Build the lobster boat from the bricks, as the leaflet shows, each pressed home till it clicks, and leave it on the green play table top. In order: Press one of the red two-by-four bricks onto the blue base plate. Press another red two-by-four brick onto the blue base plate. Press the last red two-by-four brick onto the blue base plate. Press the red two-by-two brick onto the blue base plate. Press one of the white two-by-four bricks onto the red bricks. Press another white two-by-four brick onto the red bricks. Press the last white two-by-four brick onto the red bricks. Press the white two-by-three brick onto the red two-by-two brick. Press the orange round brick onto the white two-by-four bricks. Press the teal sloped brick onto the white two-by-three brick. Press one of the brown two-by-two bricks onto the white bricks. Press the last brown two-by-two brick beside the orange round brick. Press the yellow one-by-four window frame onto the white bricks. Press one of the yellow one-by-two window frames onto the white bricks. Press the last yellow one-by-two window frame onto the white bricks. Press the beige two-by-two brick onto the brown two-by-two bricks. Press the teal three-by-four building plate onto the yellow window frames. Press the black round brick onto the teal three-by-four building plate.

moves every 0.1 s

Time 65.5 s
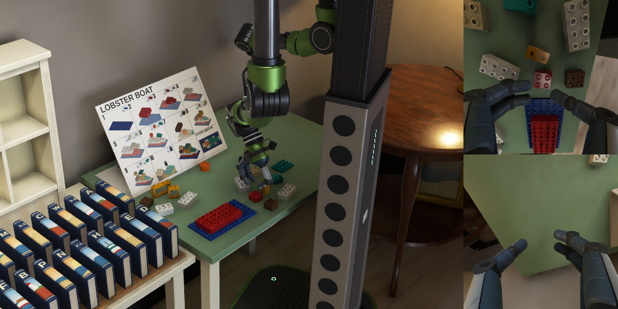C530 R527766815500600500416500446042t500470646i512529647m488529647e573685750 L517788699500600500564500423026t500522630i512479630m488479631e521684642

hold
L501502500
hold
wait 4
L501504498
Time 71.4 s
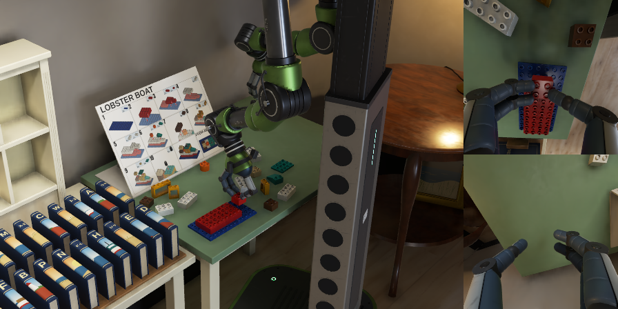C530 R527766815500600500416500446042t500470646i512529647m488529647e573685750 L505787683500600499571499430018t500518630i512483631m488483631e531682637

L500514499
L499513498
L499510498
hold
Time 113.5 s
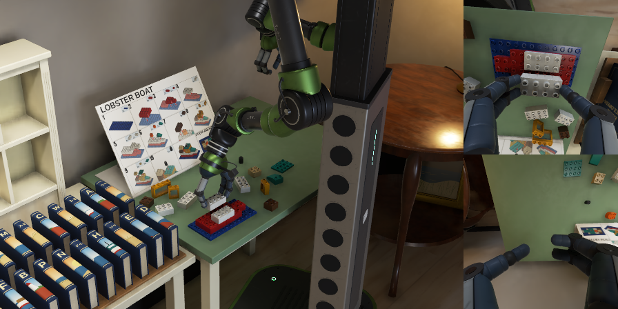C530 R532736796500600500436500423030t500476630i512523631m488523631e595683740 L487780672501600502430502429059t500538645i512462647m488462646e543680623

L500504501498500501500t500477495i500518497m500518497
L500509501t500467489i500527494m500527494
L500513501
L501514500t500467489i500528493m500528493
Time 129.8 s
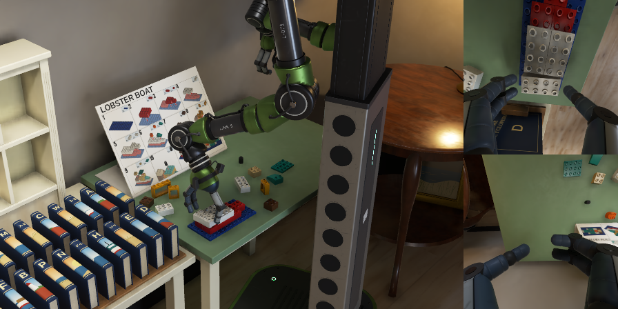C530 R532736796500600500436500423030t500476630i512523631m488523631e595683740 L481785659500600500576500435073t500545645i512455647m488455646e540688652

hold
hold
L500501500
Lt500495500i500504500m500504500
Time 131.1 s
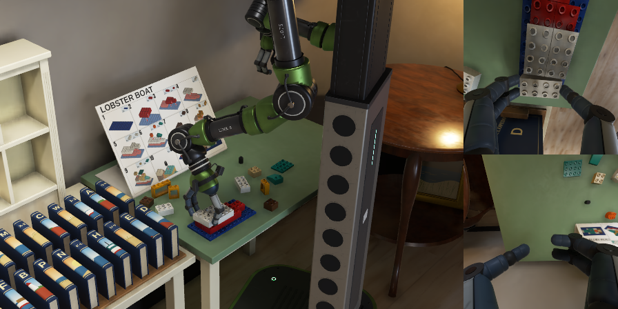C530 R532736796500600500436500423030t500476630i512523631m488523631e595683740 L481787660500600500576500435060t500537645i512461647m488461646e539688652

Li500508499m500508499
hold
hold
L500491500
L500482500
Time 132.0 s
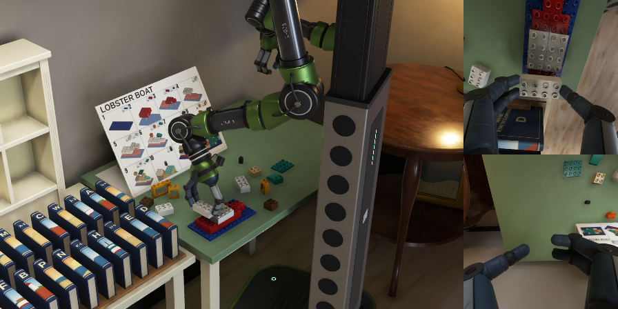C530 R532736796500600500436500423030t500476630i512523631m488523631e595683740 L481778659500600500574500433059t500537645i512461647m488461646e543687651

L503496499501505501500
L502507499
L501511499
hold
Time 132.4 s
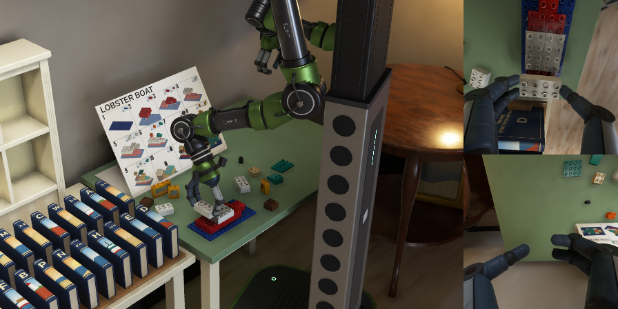C530 R532736796500600500436500423030t500476630i512523631m488523631e595683740 L481779659499600501572502430059t500537645i512461647m488461646e545686650

L500504500
hold
hold
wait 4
L501503499500501501500t500483497i500514498m500515498
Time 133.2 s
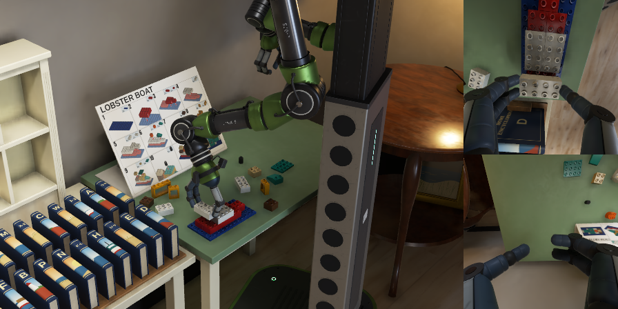C530 R532736796500600500436500423030t500476630i512523631m488523631e595683740 L481780659499600501572502430059t500537645i512461647m488461646e544686650

L501506499t500472492i500523495m500523495
L501511498t500467490i500527494m500527494
L501515499i500528494m500528494
L501515500t500468490
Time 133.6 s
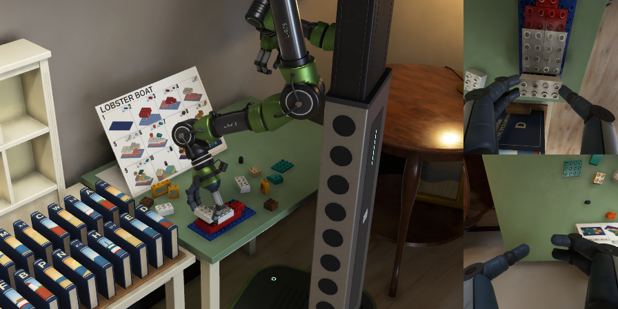C530 R532736796500600500436500423030t500476630i512523631m488523631e595683740 L482783659498600501571502430057t500536645i512462646m488462646e544687651

L501514501
L501510501
L501506501
hold
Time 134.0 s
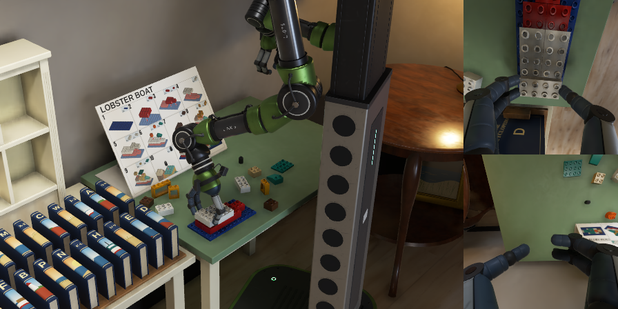C530 R532736796500600500436500423030t500476630i512523631m488523631e595683740 L482786659498600501571502430057t500536645i512462646m488462646e542687651

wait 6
L501501500
L501501500499499500500
L501502500
L500503500
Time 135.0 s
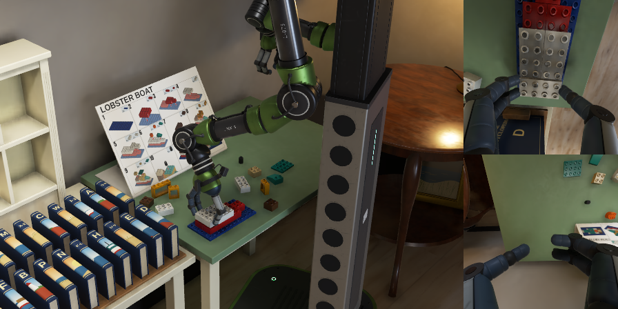C530 R532736796500600500436500423030t500476630i512523631m488523631e595683740 L482787659498600501572502430057t500536645i512462646m488462646e542687651

L500505500
L501507500
L502511500
L502515499
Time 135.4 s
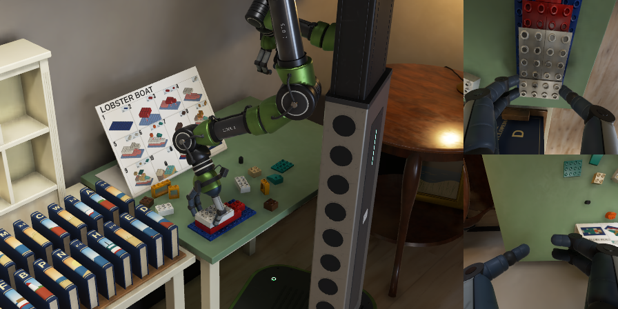C530 R532736796500600500436500423030t500476630i512523631m488523631e595683740 L482787659498600500572502430057t500536644i512462646m488462646e541687651

L502515499
hold
hold
hold
hold
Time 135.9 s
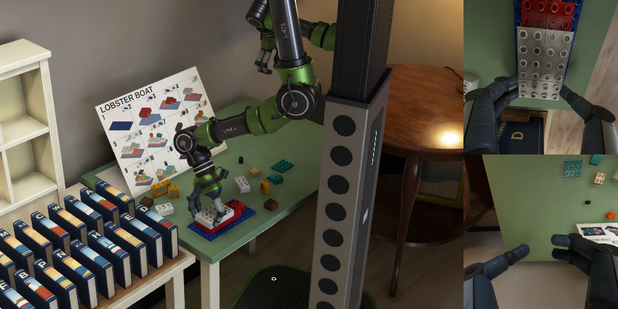C530 R532736796500600500436500423030t500476630i512523631m488523631e595683740 L482788659497600500572502430057t500536644i512462646m488462646e541687651

L501503500
L500496500t500475494i500521497m500521497
L500495500t500491499i500507500m500507500
L500495500t500501500i500499500m500499500
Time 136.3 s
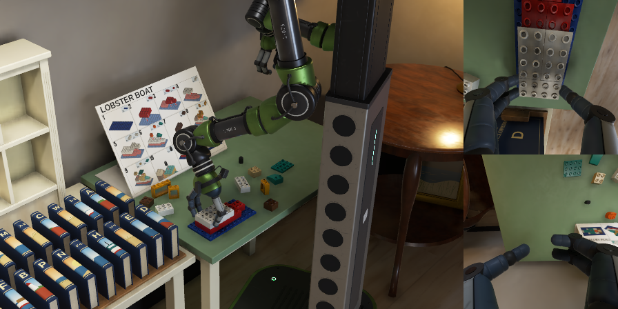C530 R532736796500600500436500423030t500476630i512523631m488523631e595683740 L482788659498600501572502430059t500536645i512461647m488461647e541687651

L500496500500500499500t500502500i500498500m500498500
Lt500503500i500497500m500497500
Lt500503500i500497500m500497500
Lt500509501i500494500m500494500
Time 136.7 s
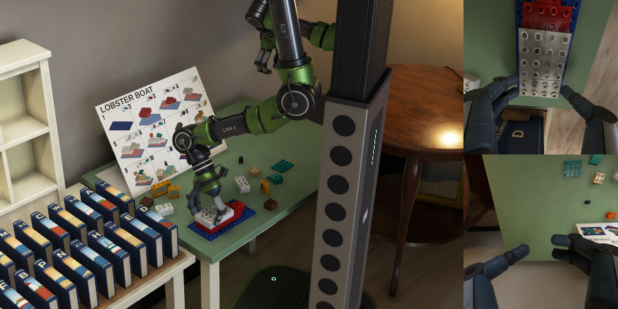C530 R532736796500600500436500423030t500476630i512523631m488523631e595683740 L482787659499600501572501430066t500540645i512457647m488457647e541687651

Lt500507501i500496500m500496500
hold
Lt500502500
L500500500
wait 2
L501490502500501500500
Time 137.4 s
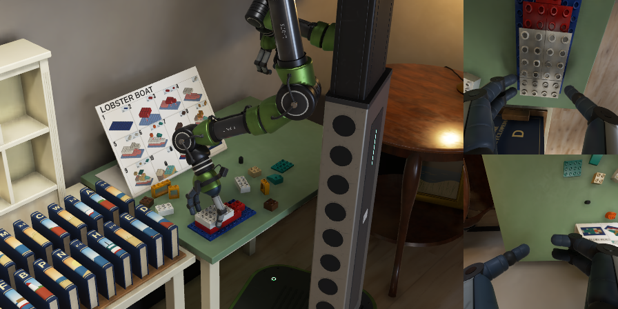C530 R532736796500600500436500423030t500476630i512523631m488523631e595683740 L482787659499600501572501430076t500547645i512454647m488454647e541687651

L502480506t500499500
L506475515500503500500i500501500m500501500
L512476525500505500500
L519482539501508500500
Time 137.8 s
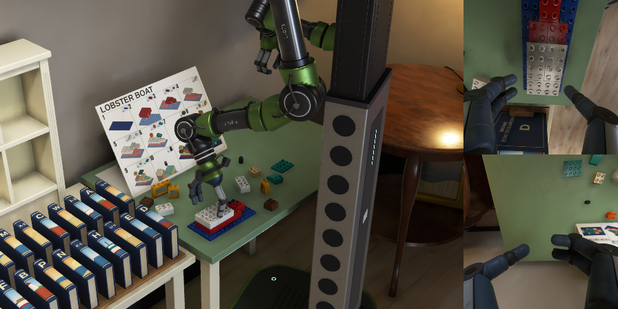C530 R532736796500600500436500423030t500476630i512523631m488523631e595683740 L484780664498600500569501428074t500546645i512455647m488455647e544686648

L526488550502511499500
L530495558502515499500
L532502562502518500500
L532509565501519499500
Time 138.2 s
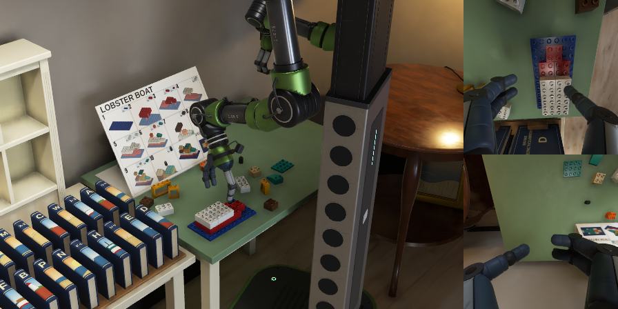C530 R532736796500600500436500423030t500476630i512523631m488523631e595683740 L492778682498600501557502418074t500546645i512455647m488455647e538686638

L531514566501519498500
L531514568501517497500
L531512567501516497500
L530508561500514498500
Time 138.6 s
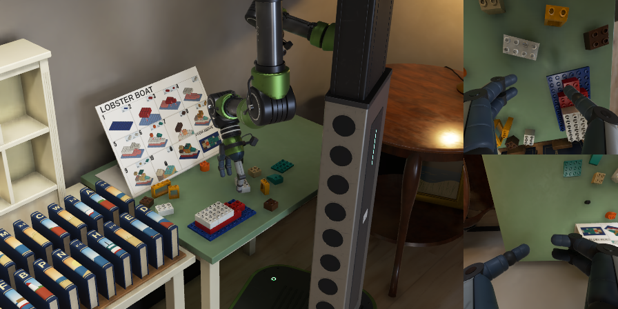C530 R531736796500600500436500423030t500476630i512523631m488523631e595683740 L501783702500600502542501409074t500546645i512455647m488455647e524689643

L527506553499513499500
L521508540499510500500
L514512527499507500500
L508512515
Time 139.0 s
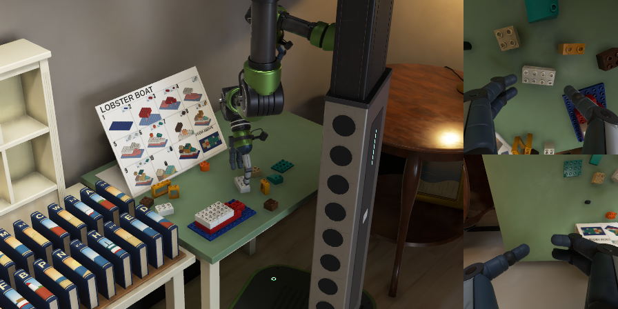C530 R532736796500600500436500423030t500476630i512523631m488523631e595683740 L507785714500600500532500405074t500546645i512455647m488455647e518690655

L504508507500502500500
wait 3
L500500499
hold
hold
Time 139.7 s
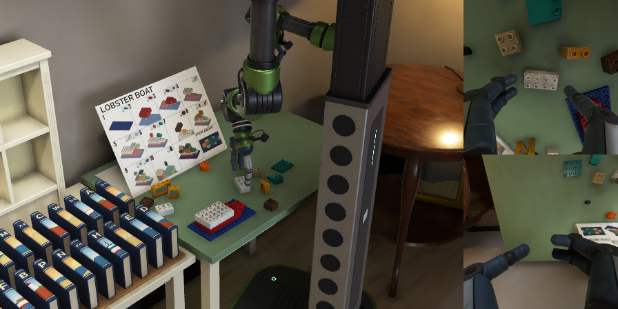C530 R532736796500600500436500423030t500476630i512523631m488523631e595683740 L508787715500600500531500405074t500546645i512455647m488455647e518691658

hold
L499506499
L498512499
L498517499
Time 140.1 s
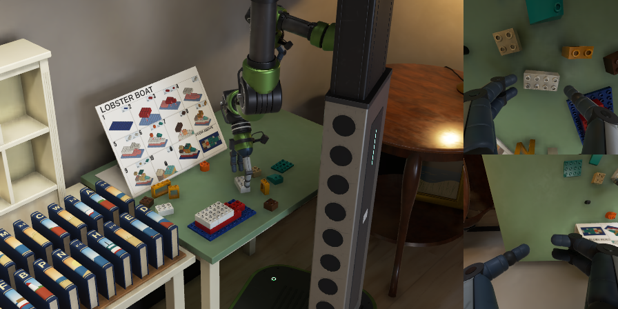C530 R532736796500600500436500423030t500476630i512523631m488523631e595683740 L508789715500600500531500405074t500546645i512455647m488455647e517691658

L499517499
L500515500
L501511500
hold
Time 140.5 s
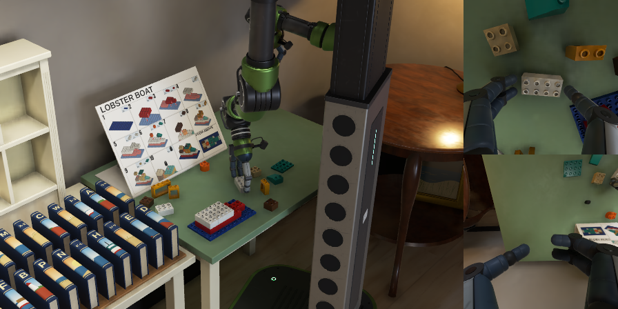C530 R532736796500600500436500423030t500476630i512523631m488523631e595683740 L507793715500600500531500405074t500546645i512455647m488455647e517690662

hold
hold
Lt500496500i500504500m500504500
Lt500495500i500505500m500505500
Lt500495500m500505500
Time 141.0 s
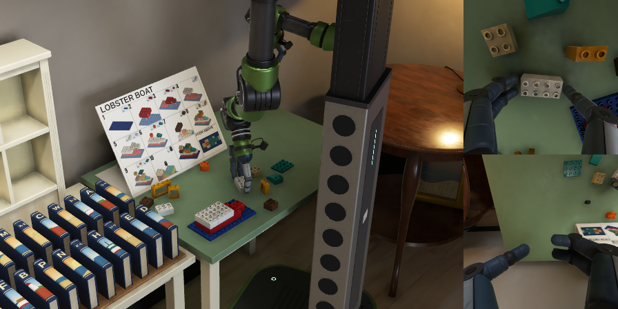C530 R532736796500600500436500423030t500476630i512523631m488523631e595683740 L508794715500600500531500405069t500543645i512458647m488458647e517690662

Lt500495500i500505500m500505500
Lt500495500i500505500m500505500
Lt500495500i500505500m500505500
Lt500499500i500501500m500501500
Lt500496499i500503499m500503499
Lt500492499i500505499m500505499
Lt500490499i500507499m500507499
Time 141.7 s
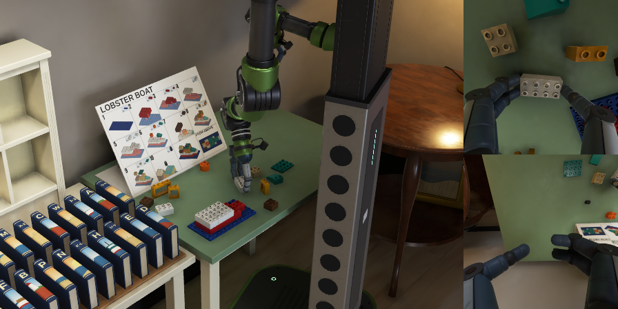C530 R532736796500600500436500423030t500476630i512523631m488523631e595683740 L508794715500600500531500405059t500538645i512462647m488462646e517690662

Lt500491499
Lt500491499i500508499m500508499
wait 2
L500490498
L499480496500499500500
L497473490500497500500
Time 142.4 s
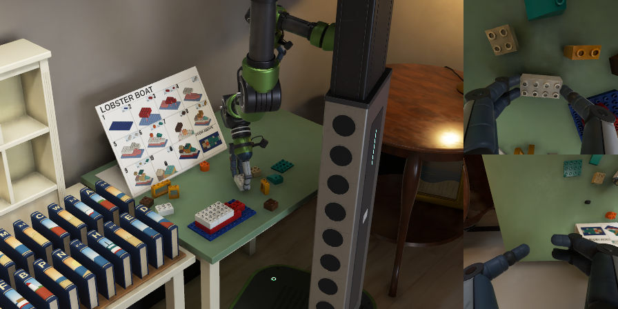C530 R532736796500600500436500423030t500476630i512523631m488523631e595683740 L507791715500600500531500405059t500538645i512462646m488462646e517690660

L496473483500494500500
L493477470500489500500
L490481458501485500500
L488483447502481500500
